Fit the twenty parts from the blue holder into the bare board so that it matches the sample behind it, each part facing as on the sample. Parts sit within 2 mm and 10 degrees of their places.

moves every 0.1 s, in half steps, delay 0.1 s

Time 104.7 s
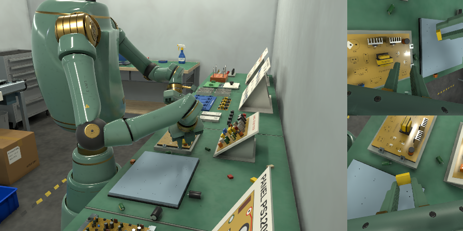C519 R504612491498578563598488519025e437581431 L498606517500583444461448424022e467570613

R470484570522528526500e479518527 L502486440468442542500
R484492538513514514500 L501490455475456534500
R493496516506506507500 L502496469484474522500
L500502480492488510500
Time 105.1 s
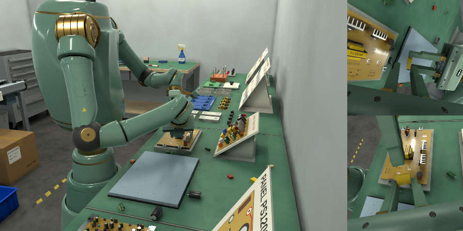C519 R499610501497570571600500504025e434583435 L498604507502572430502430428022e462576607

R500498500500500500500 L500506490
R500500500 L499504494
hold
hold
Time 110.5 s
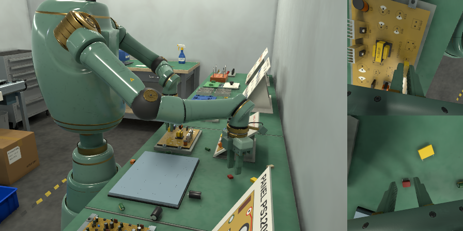C519 R546625456499600501537501407034e477560437 L491620536499600501404498529009e479560607

hold
hold
L500500502
hold
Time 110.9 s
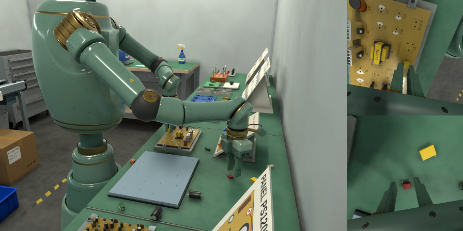C519 R546626457500600501538501407034e477561437 L491621536499600501404498529009e478560606

L500500500
L500502500500498500500
L500502500502496500500
L500504500
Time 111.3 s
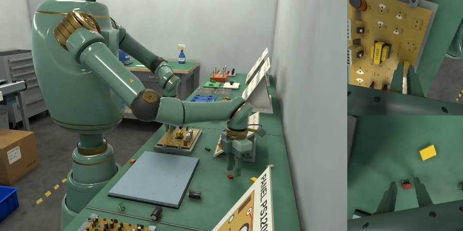C519 R546626457500600501538501407034e477561437 L491622536498600501404498528009e478560606

L500504500
L498504500
L498506500
L498510500
L500500500
hold
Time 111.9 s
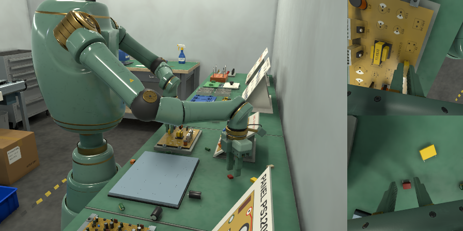C519 R546626457500600501538501407034e477561437 L492622536499600501404499527009e478560606

hold
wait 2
L498500500
hold
L498500500502500500500
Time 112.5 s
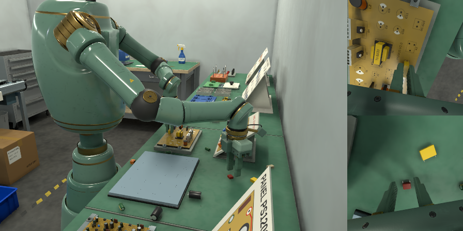C519 R546626457500600501538501407034e477561437 L492622536499600501404498527009e478560606

hold
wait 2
L500502500
L500506500
L500508500
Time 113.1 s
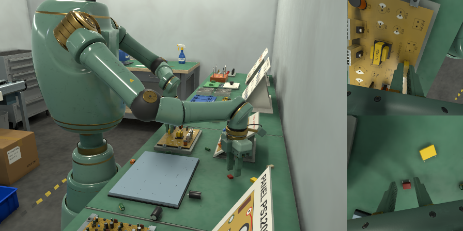C519 R546626457500600501538501407034e477561437 L491622536499600502404498527009e479560606

L500500500
hold
hold
hold
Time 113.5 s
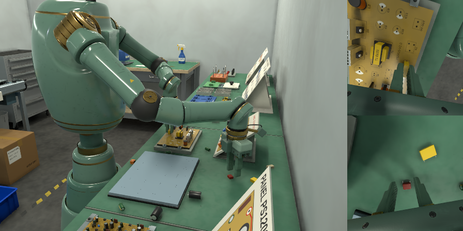C519 R546626457500600501538501407034e477561437 L491622536499600502404498527009e479560606

L500498500
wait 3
L500500500502500500500
hold
hold
L498502500
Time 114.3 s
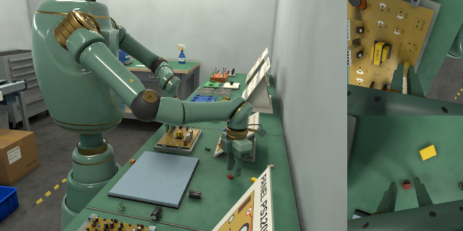C519 R546626457500600501538501407034e477561437 L492622536499600503404498527009e479560605

L498504500
L498508500
L500500500
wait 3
L498500500
hold
